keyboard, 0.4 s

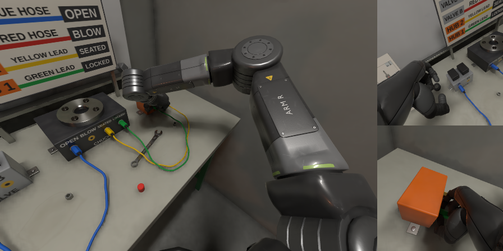R -107 402 494, -23 95 22, 69 0 72, 4, tips 15 34 105, 19 62 108, 6 45 62, -10 43 55, -22 42 50. L -428 195 23, 23 95 22, 68 1 -74, 17, tips 17 -25 106, 17 -70 108, 7 -43 74, -10 -40 66, -22 -39 60. Base. Head -33 36. Camera 432, 7 70 71, 99 -10 0

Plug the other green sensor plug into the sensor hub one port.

R> d4 r9 s3 z14 thumb 0 -9 2 index -3 12 0 middle 0 -1 6 ring 0 -2 4 little 0 -1 3
